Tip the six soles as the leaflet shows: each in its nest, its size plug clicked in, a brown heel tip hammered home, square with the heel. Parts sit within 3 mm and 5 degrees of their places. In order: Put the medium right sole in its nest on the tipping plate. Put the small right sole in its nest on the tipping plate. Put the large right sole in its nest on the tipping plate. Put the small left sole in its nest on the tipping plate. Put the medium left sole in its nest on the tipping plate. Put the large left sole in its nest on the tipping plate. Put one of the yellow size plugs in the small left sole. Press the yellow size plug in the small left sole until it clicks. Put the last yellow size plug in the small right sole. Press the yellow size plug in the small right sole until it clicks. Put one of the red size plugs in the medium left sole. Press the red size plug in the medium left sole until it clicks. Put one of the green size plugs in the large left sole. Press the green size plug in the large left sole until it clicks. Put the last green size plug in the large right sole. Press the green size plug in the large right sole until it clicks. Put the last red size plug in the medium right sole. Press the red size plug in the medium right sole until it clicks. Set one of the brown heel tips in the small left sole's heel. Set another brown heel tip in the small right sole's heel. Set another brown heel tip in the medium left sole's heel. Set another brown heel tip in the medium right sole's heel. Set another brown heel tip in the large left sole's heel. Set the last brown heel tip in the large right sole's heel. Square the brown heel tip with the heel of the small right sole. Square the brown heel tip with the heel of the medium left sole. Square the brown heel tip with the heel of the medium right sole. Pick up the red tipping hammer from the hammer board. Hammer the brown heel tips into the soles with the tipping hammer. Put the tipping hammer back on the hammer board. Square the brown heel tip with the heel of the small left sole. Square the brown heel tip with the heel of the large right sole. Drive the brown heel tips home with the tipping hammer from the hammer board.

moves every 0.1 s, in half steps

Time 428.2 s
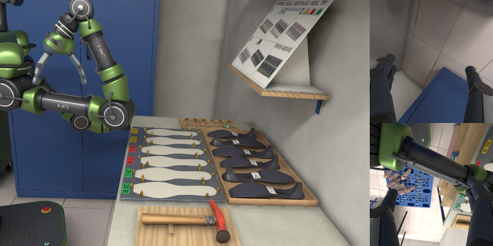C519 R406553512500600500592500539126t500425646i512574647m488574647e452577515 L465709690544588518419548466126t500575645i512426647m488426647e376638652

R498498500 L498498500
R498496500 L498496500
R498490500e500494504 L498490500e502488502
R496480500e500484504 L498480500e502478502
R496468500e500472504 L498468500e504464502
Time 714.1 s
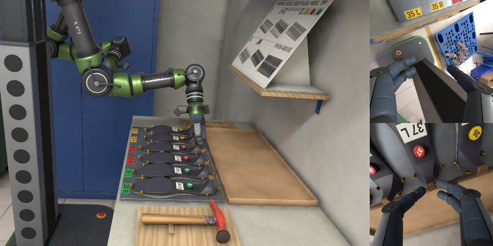C519 R527603535524597510510487599018t500482646i512517647m488517647e431554528 L428580587501591458465461415058t500539646i512463647m488463647e349546640

Rt500506500i500495500
Rt500506500i500495500m500495500
Rt500506500i500494500m500495500
Rt500501500i500499500m500495500
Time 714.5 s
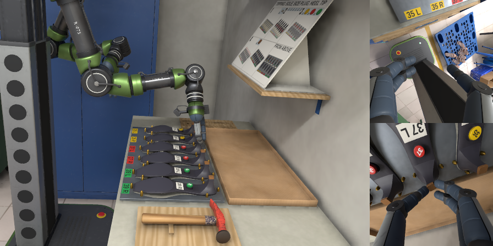C519 R527603535524597510510487599008t500487646i512514648m488511647e431554528 L428580587501591458465461415058t500539646i512463647m488463647e349546640

Rm500495500
Rm500495500
Ri500499499m500495500
Rt500505498i500495498m500499499
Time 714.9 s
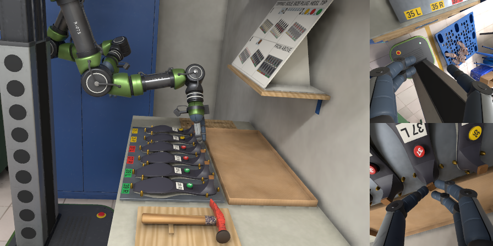C519 R527603535524597510510487599007t500486646i512514647m488506647e431554528 L428580587501591458465461415058t500539646i512463647m488463647e349546640

Rt500508497i500492498m500498498
Rt500508497i500492498
hold
Ri500492497
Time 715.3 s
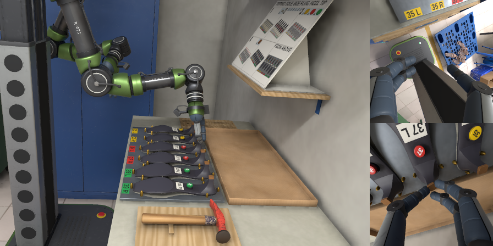C519 R527603535524597510510487599003t500489645i512514647m488504645e431554528 L428580587501591458465461415058t500539646i512463647m488463647e349546640

hold
Ri500491497
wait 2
R498498500500506500500
R498498500500512500500
R498498500500520500500
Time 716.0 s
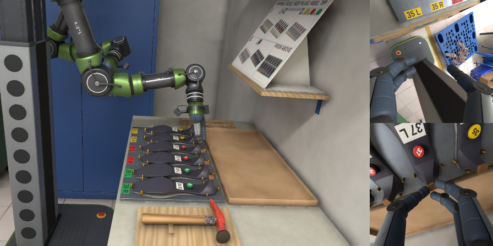C519 R527603535524597509514487598003t500489645i512514647m488504645e432554528 L428580587501591458465461415058t500539646i512463647m488463647e349546640

R498498500500524500500
R498498500500522500500
R496498500500518500500
R498498500500512500500
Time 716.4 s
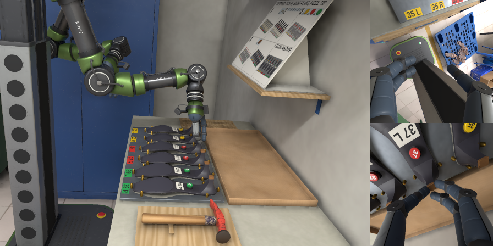C519 R527603535525597506525487596003t500489645i512514648m488504645e433553529 L428580587501591458465461415058t500539646i512463647m488463647e349546640

hold
hold
R498498498
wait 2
R498498500t500503499i500495498
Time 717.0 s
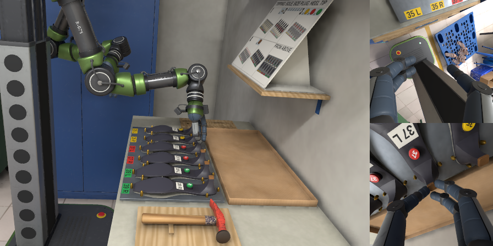C519 R527603535525597506527487595003t500489645i512514648m488504645e434553529 L428580587501591458465461415058t500539646i512463647m488463647e349546640

Rt500499500i500499500
Rt500498500i500502500m500502500
Rt500497500i500503500m500503500
Rt500497500i500504500m500505501
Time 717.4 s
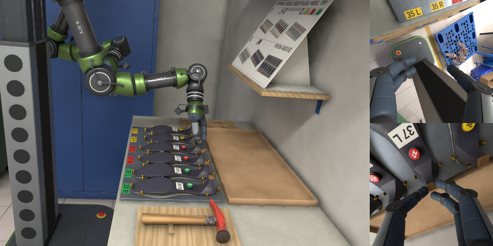C519 R527603535525597506527487595007t500486646i512516648m488506645e434553529 L428580587501591458465461415058t500539646i512463647m488463647e349546640

Rt500494500i500506500m500511501
Ri500503499m500511501
Rt500496500i500501499
Ri500499499m500505501
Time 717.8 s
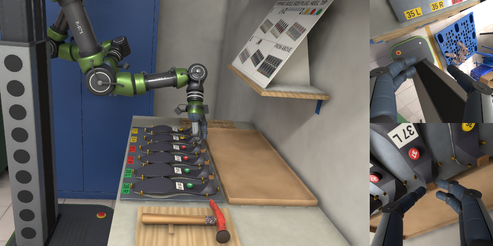C519 R527603535525597506527487595020t500481646i512520647m488516646e434553529 L428580587501591458465461415058t500539646i512463647m488463647e349546640

hold
R498488498
R498466494
R501456474500498500500
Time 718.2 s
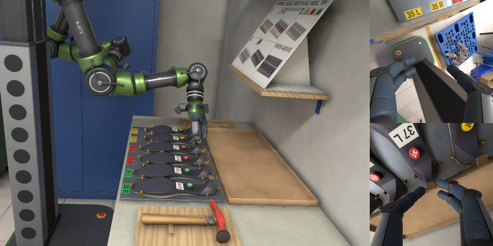C519 R527602535525597506527487595022t500480646i512519647m488518647e434553529 L428580587501591458465461415058t500539646i512463647m488463647e349546640

R505460438502496500500
R508474406502494500500
R511484386500494498500
R509500394500494498500
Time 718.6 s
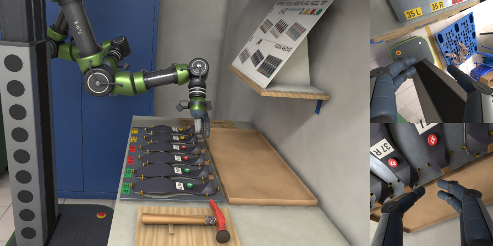C519 R528596523525597508524486596022t500480646i512519647m488518647e434553526 L428580587501591458465461415058t500539646i512463647m488463647e349546640

R506518422
R501526454
R501520478498498500500
hold
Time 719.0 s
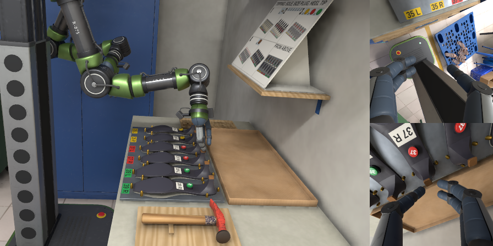C519 R529600512525597508522486596022t500480646i512519647m488518647e433554523 L428580587501591458465461415058t500539646i512463647m488463647e349546640

hold
hold
R496506498500502500500
R496512496
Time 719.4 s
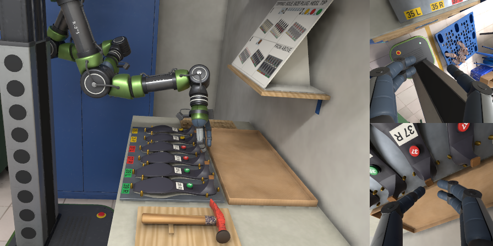C519 R529600512525597508522487597022t500480646i512519647m488518647e433553523 L428580587501591458465461415058t500539646i512463647m488463647e349546640

R496518496
R496518498
hold
R498506500
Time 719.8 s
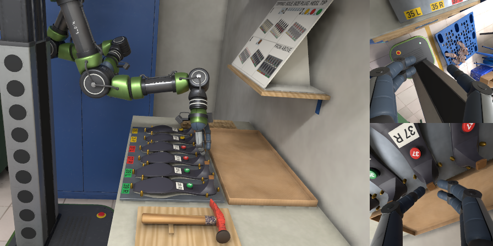C519 R529603512525597508523487596022t500480646i512519647m488518647e433554523 L428580587501591458465461415058t500539646i512463647m488463647e349546640

hold
hold
hold
Rt500505500i500496500m500496500
Ri500495500m500495500
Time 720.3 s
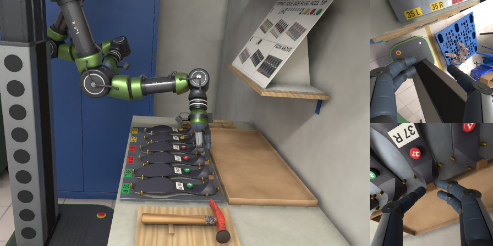C519 R529603512525597508523487596018t500482646i512518647m488517647e433554523 L428580587501591458465461415058t500539646i512463647m488463647e349546640

Rt500505500i500495500m500495500
Rt500505500i500495500m500495500
Rt500505500i500495500m500495500
Rt500503500i500499500m500495500
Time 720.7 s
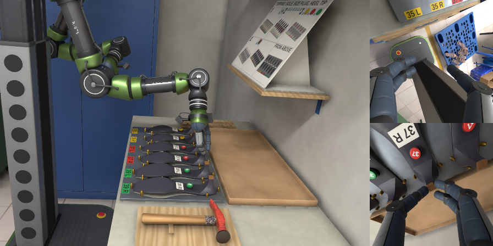C519 R529603512525597508523487596009t500487646i512514647m488511647e433554523 L428580587501591458465461415058t500539646i512463647m488463647e349546640

Rt500500499m500495500
Ri500500499m500495500
Rt500503499i500497499m500499500
Rt500506498i500495498m500498498
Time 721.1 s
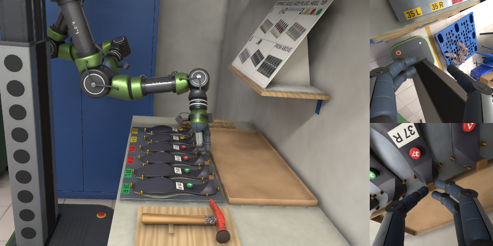C519 R529603512525597508523487596007t500487645i512514647m488507647e433554523 L428580587501591458465461415058t500539646i512463647m488463647e349546640

Rt500509498i500493498m500497498
Rt500507498
hold
Ri500492497
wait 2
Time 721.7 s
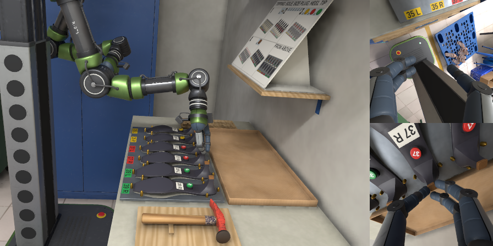C519 R529603511525597508523487596003t500489645i512515647m488504645e433554523 L428580587501591458465461415058t500539646i512463647m488463647e349546640

R498498500500506500500
R498498500500510500500
R498498500500510500500
hold
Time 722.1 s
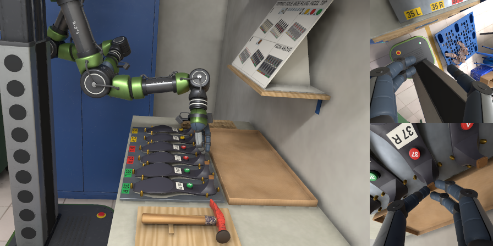C519 R529603511525597507527487595003t500489645i512515647m488504645e434553523 L428580587501591458465461415058t500539646i512463647m488463647e349546640

hold
hold
Rt500504499i500494498
Rt500501499i500498499
Rt500499500i500501500m500501500
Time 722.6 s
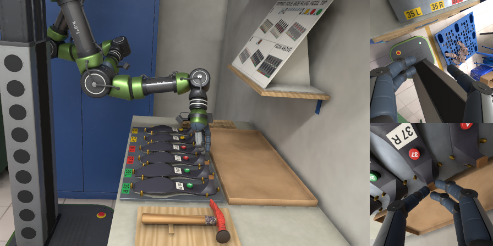C519 R529603511525597506528487595004t500489645i512515647m488504645e434553523 L428580587501591458465461415058t500539646i512463647m488463647e349546640

Rt500498500i500502500m500503500
Rt500497500i500503500m500504500
Rt500496500i500504500m500505500
Rt500488500i500511500m500516501
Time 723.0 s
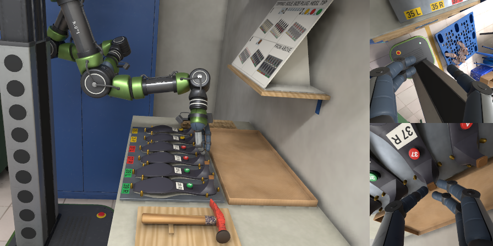C519 R529603511525597506528487595012t500485646i512519647m488508645e434553523 L428580587501591458465461415058t500539646i512463647m488463647e349546640

Rt500484500i500514500m500520502
Ri500509500m500517502
Rt500493500m500510501
Ri500500499m500505500
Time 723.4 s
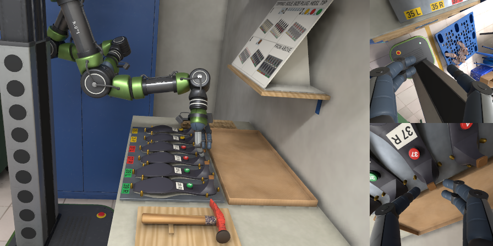C519 R529603511525597506528487595041t500470646i512530647m488527647e434553523 L428580587501591458465461415058t500539646i512463647m488463647e349546640

hold
R498494500
R498474496
R496456484498498500500
R497454448498494504500
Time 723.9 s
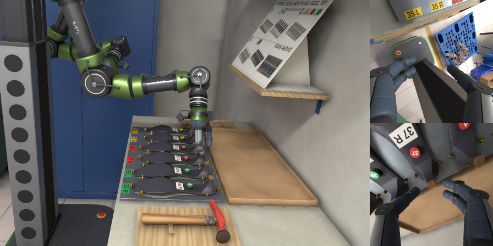C519 R529600511525597506527487595042t500470646i512529646m488529647e434553523 L428580587501591458465461415058t500539646i512463647m488463647e349546640

R498468410496490506500
R497482380496486510500
R497492366496484510500
R497494362494482512500
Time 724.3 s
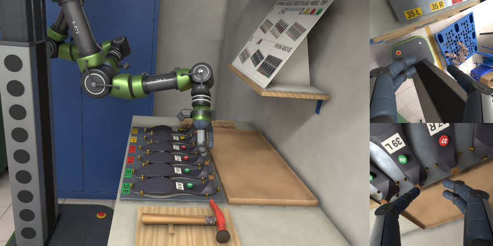C519 R529597495520598506521489597042t500470646i512529646m488529647e436552519 L428580587501591458465461415058t500539646i512463647m488463647e349546640

R497494362494482510500
R495494362494482510500
R495494362494482510500
R495496362494482512500
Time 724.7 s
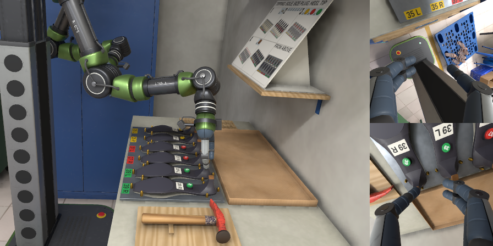C519 R528596472514599505512493599042t500470646i512529646m488529647e441550511 L428580587501591458465461415058t500539646i512463647m488463647e349546640

R497494362494482510500
R497494362494482510500
R495494362492482510500
R495494362492482510500
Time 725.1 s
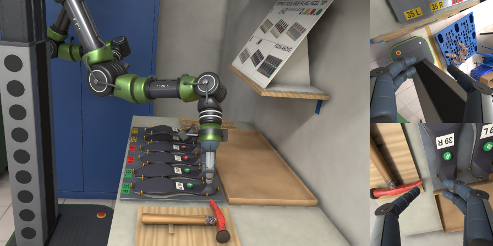C519 R528596450507600504502496600042t500470646i512529646m488529647e447546502 L428580587501591458465461415058t500539646i512463647m488463647e349546640

R495498366492484510500
R497514380494486510500
R496532400496488508500
R498548434
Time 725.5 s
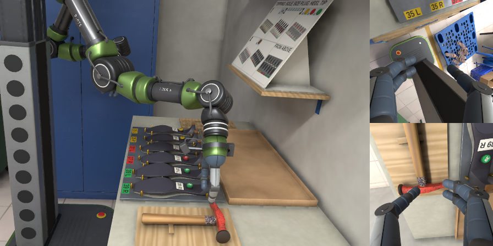C519 R528598430501600501493499600042t500470646i512529646m488529647e453539492 L428580587501591458465461415058t500539646i512463647m488463647e349546640

R497552466
R498540490498498500500
hold
hold
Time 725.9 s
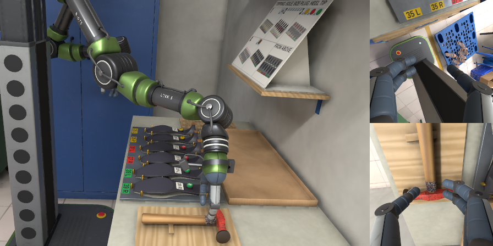C519 R528605425500600501492499600042t500470646i512529646m488529647e455537489 L428580586501591458465461415058t500539646i512463647m488463647e349546640

hold
hold
hold
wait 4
R496508502
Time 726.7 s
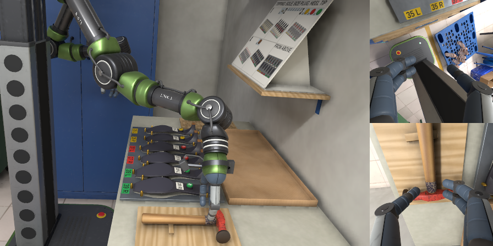C519 R528605425500600500492500600042t500470646i512529646m488529647e455537490 L428580587501591458465461415058t500539646i512463647m488463647e349546640

R496520502
R494528502
R496528502
R496526502
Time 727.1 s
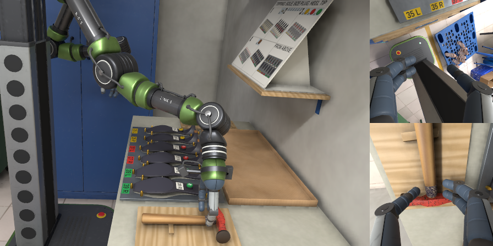C519 R527610425500600500491500600042t500470646i512529646m488529647e455536489 L428580587501591458465461415058t500539646i512463647m488463647e349546640

R498524502
R498516502
hold
hold
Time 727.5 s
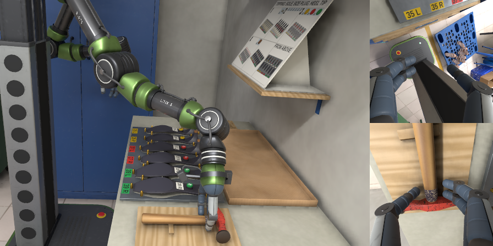C519 R527612425500600500492500600042t500470646i512529646m488529647e456536489 L428580587501591458465461415058t500539646i512463647m488463647e349546640

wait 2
Rt500505500i500495500m500495500
hold
Rt500505500m500495500
Rt500505500i500495500m500495500
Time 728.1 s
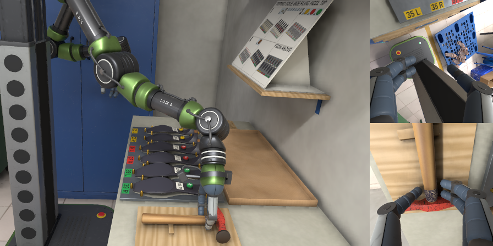C519 R527612425500600500492500600034t500474646i512525646m488525647e456536489 L428580587501591458465461415058t500539646i512463647m488463647e349546640

Rt500505500m500495500
Rt500505500i500496500m500495500
Rt500505500i500496500m500495500
Rt500501500i500496500m500495500
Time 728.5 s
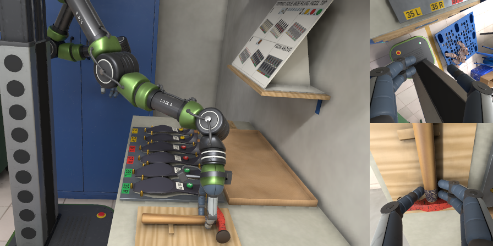C519 R527612425500600500492500600023t500479646i512520646m488519647e456536489 L428580586501591458465461415058t500539646i512463647m488463647e349546640

R498498502i500496500m500498500
Ri500495500m500500499
Rt500507498i500497499m500495499
Rt500518493i500490496m500487496
Rt500526487i500483492m500480492
Rt500528486i500480492m500479491
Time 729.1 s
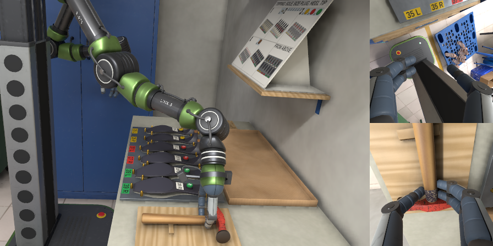C519 R527613425500600500492500600019t500481645i512517646m488517647e456536489 L428580586501591458465461415058t500539646i512463647m488463647e349546640

R498486502t500526487m500478491
R498468502i500480492
R498442502
R498416502
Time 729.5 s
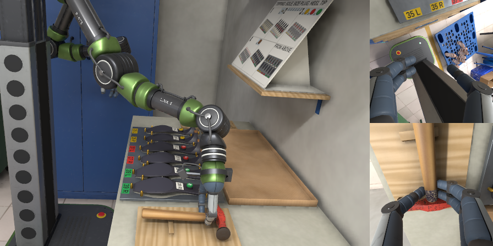C519 R527609425500600500492500600018t500482645i512517646m488517647e455537489 L428580586501591458465461415058t500539646i512463647m488463647e349546640

R498394508504502496500
R498380518516506494500
R495386530530512489500
R495402542544518485500
